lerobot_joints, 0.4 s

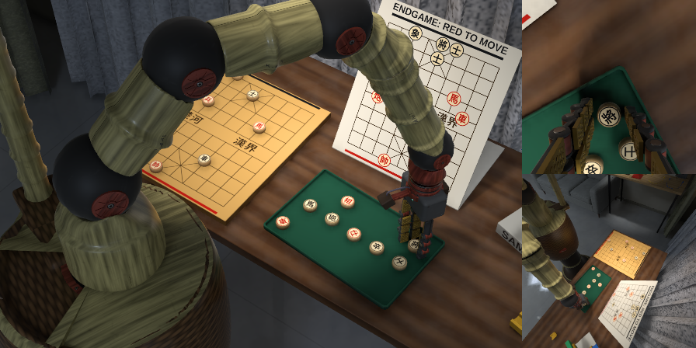R joints 7 42 40 73 0 24 2, 620 -69 27, 0 0 -100, -16 -99 0, 40. Torso joints 363. Base. Camera -164 -852 1449, 32 58 -75, 86 -51 -3
{"j1.pos": 6.8, "j2.pos": 42.4, "j3.pos": 40.4, "j4.pos": 72.6, "j5.pos": 0.0, "j6.pos": 24.0, "j7.pos": 2.3, "grip.pos": 30, "t1.pos": 363.4, "forward.pos": 0.0, "left.pos": 0.0, "turn_left.pos": 0.0}

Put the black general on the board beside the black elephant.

{"j1.pos": 6.8, "j2.pos": 42.5, "j3.pos": 40.4, "j4.pos": 72.6, "j5.pos": -0.1, "j6.pos": 24.0, "j7.pos": 2.3, "grip.pos": 0, "t1.pos": 363.4, "forward.pos": 0.0, "left.pos": -0.1, "turn_left.pos": 0.0}
